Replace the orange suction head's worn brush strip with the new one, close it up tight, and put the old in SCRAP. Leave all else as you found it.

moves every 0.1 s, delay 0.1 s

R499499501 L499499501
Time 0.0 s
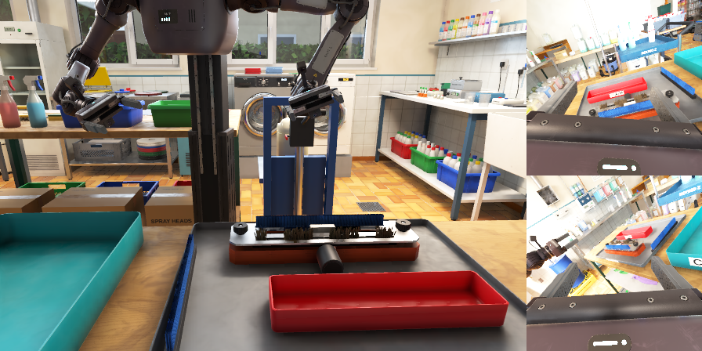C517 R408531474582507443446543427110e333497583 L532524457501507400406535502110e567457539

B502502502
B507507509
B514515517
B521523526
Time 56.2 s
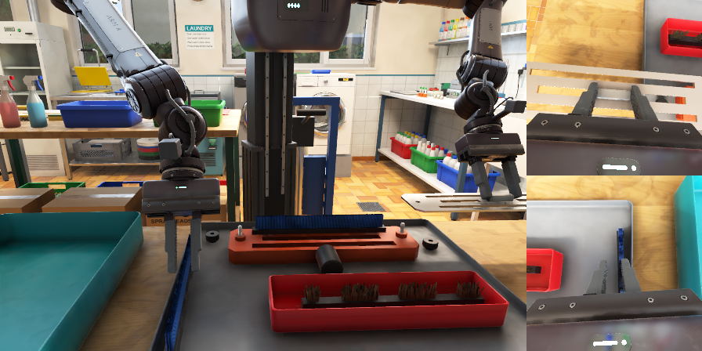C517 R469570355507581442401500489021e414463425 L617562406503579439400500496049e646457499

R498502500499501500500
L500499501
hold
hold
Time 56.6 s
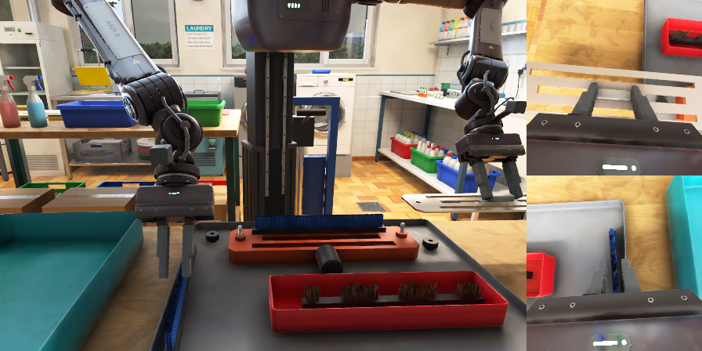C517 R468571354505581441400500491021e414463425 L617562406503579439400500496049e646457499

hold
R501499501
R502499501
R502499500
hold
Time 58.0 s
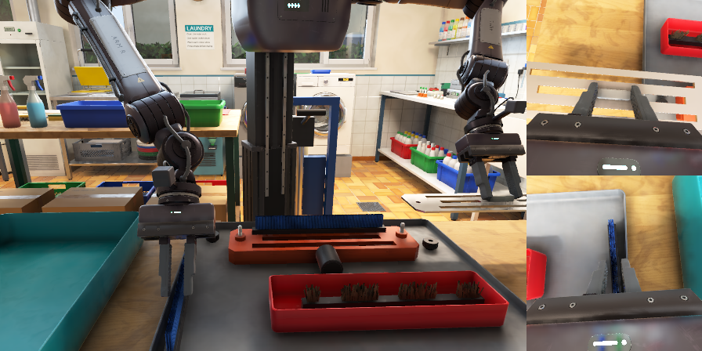C517 R469581354506581441400500491021e418469423 L617562406503579439400500496049e646457499

R499507501
hold
R500500502
R500499501500500500487
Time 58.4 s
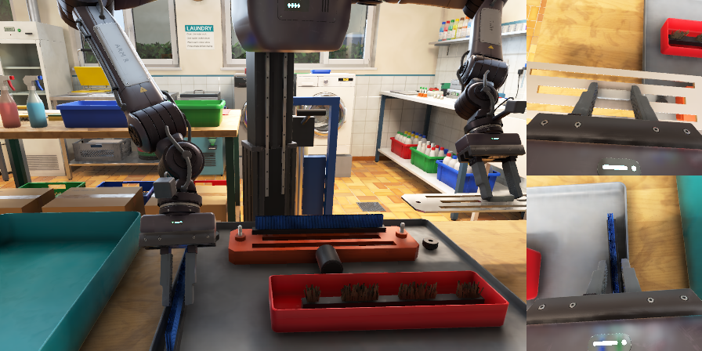C517 R469583354506581441400500491021e419470423 L617562406503579439400500496049e646457499

hold
hold
hold
hold
hold
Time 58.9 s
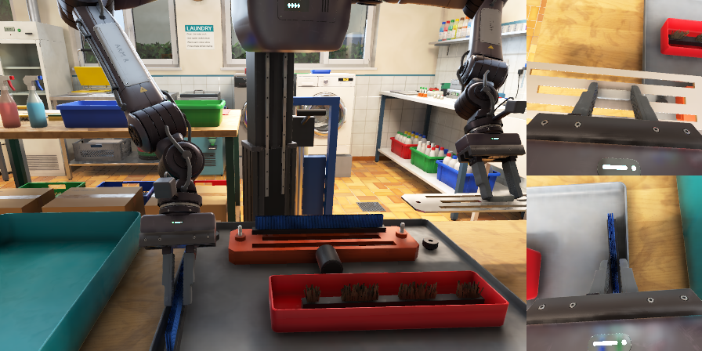C517 R469583354506581441400500490008e419470423 L618562406503579439400500496049e646457499

R500499502500500500497
hold
hold
R502499501
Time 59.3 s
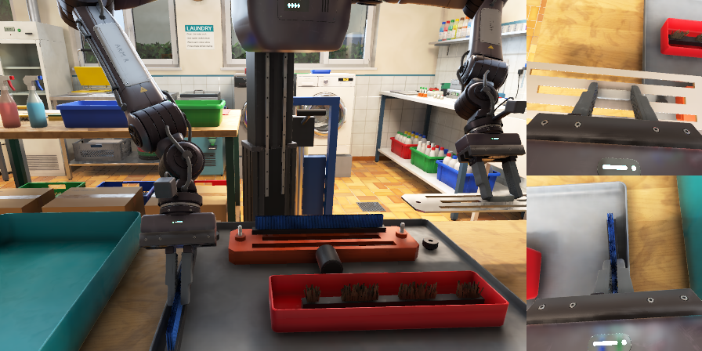C517 R469583354506581441400500490008e419470423 L617562406503579439400500496049e646457499

R505499501
R507499501
R506499502500500500514
R504499502
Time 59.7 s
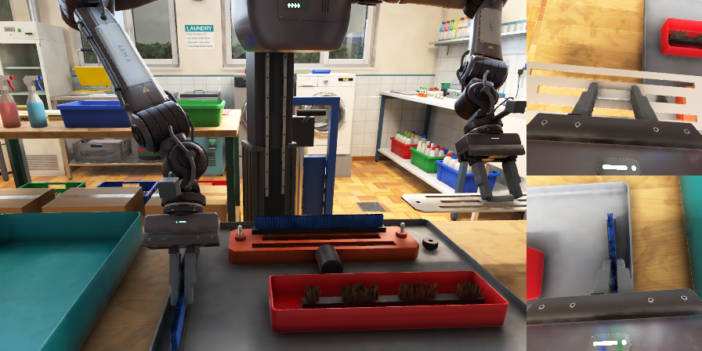C517 R471583354505581441400500491007e420471422 L617562406503579439400500496049e646457499

hold
R500499501
hold
hold
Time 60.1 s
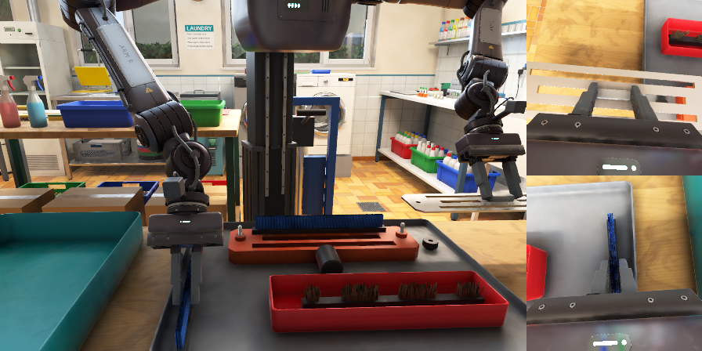C517 R472583354506581441400500491021e420471422 L617562406503579439400500496049e646457499

hold
R500502501
R500505501
R500506501e506503496
R500505501e506502496
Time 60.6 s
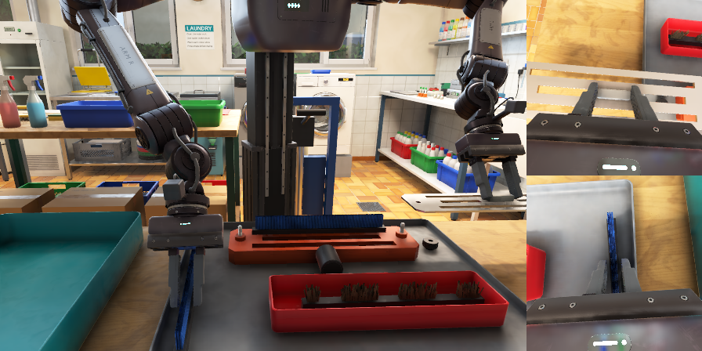C517 R472585354505581441400500491021e421472422 L617562406503579439400500496049e646457499

R500503501
hold
hold
R499499501500500500479
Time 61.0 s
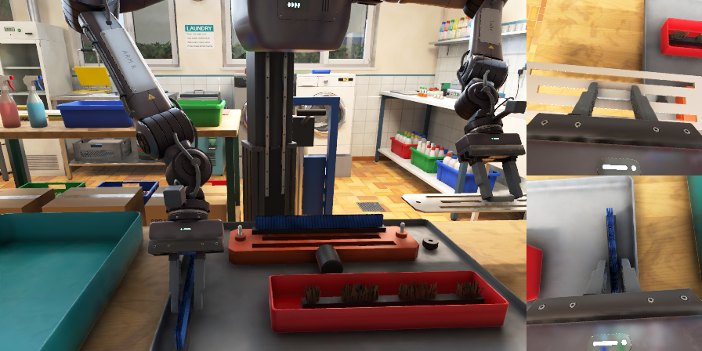C517 R472586354506581441400500491021e422472421 L618562406503579439400500496049e646457499

R499499501
hold
hold
hold
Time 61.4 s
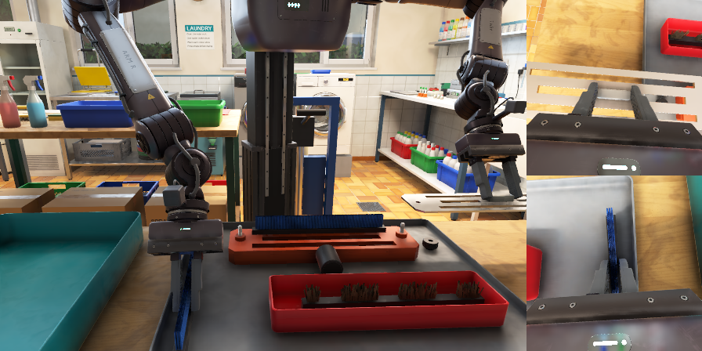C517 R471586354505581441400500491015e422472421 L617562406503579439400500496049e646457499

hold
R500490501
R500480501
R500466501
R502456503500499500500
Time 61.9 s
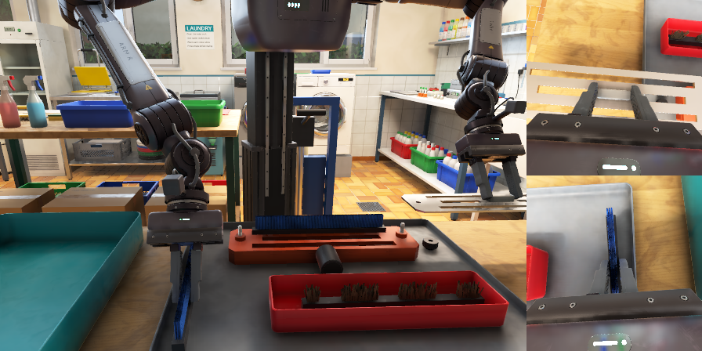C517 R472578354506581441400500491015e418467423 L617562406503579439400500496049e646457499

R511460508501493501500
R522470514503487503500
R535484521505479505500
R546494526505473506500
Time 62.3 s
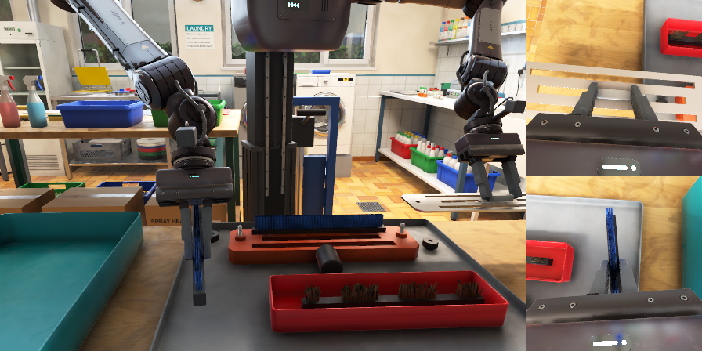C517 R481565360513583446404497471015e414461425 L617562406503579439400500496049e646457499

R550500530504470505500
R550500531503470504500e516504485
R550499532502469503500
R550498531500469502500
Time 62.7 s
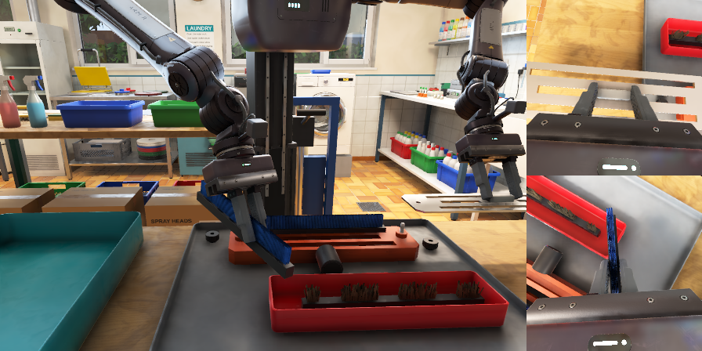C517 R503565373529587460428493431015e420463419 L617562406503579439400500496049e646457499

R549499532499469500500
R549499531498469499500
R549499531497469498500
R549499531495470497500e525507485
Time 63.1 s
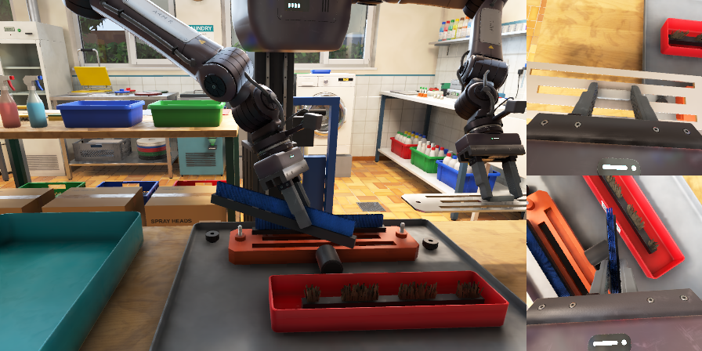C517 R525565387545586475468490406015e428467414 L618562406503579439400500496049e646457499

R546502529494472496500
R539507525495476496500
R526516517496484497500
R513523510498492498500
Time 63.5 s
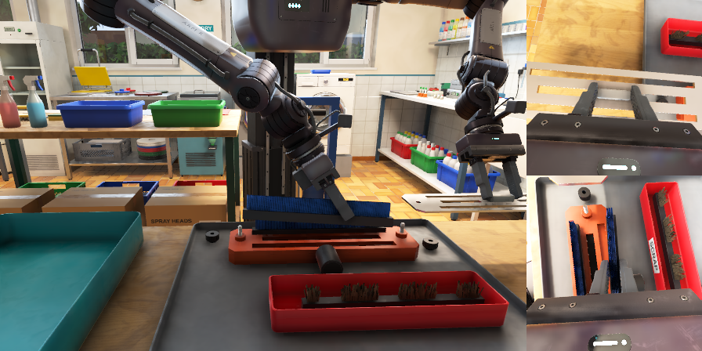C517 R542569397556582487502483401015e438471409 L618562406502579439400500496049e646457499

R503520504499497499500
R499512502
R498505501
hold
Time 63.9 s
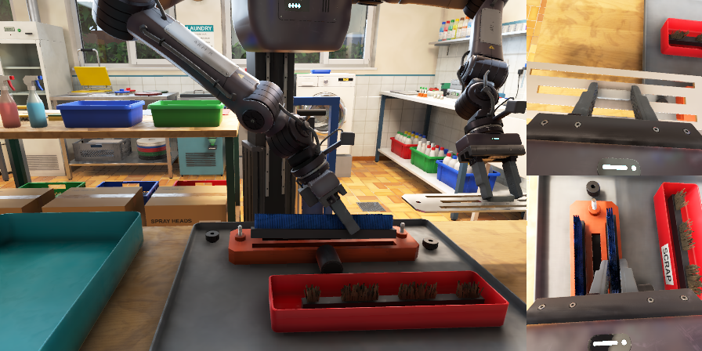C517 R543575398557581488504483402015e441475410 L618562406503579439400500496049e646457499

hold
hold
hold
R499499500
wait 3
R499503501
R500507500
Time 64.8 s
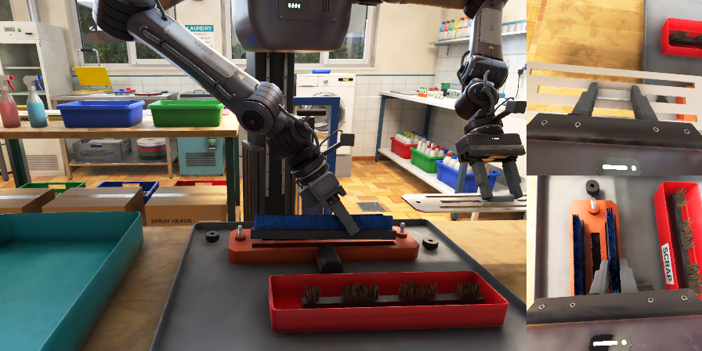C517 R543575398557581488504483402015e441475410 L618562406503579439400500496049e646457499

R500508500
R499506501
R500502503
R501500503
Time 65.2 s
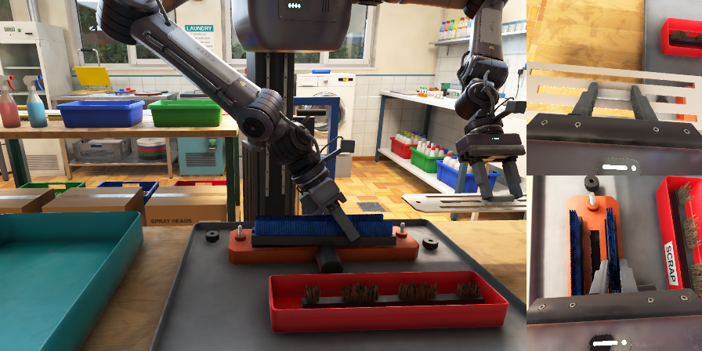C517 R544579398558581488504483402015e442477410 L618562406502579439400500496049e646457499

R502500503
R502500503
R501500502500500499500
R501500502500499498500
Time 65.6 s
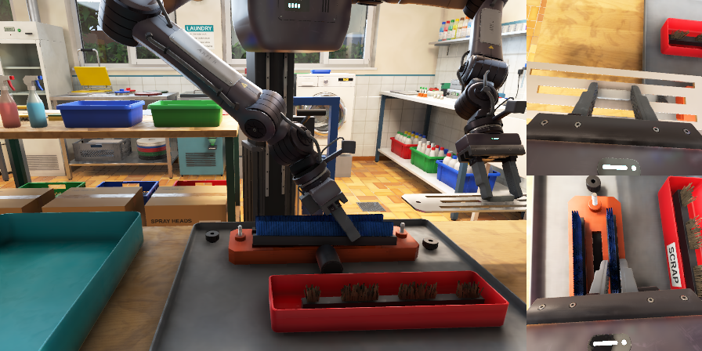C517 R544579399557581488504482402015e443477410 L618562406503579439400500496049e646457499

R501500502501500498500
R500500502503500499500
R500500501507500499500
R500501500510500499500
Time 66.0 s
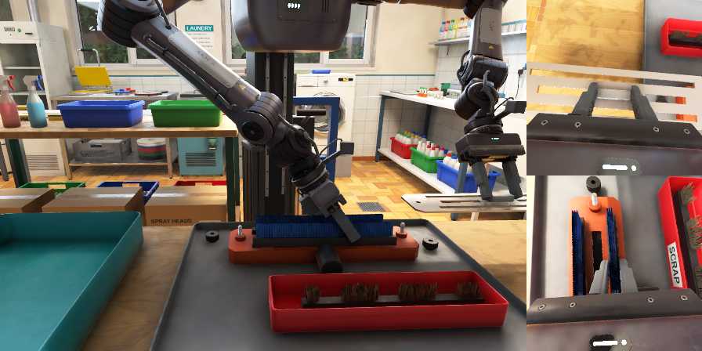C517 R544579399559580491504486401015e443477410 L618562406503579439400500496049e646457499

R500502500510500500500
R500502499508500500500
R499501499505500500500
R499501500
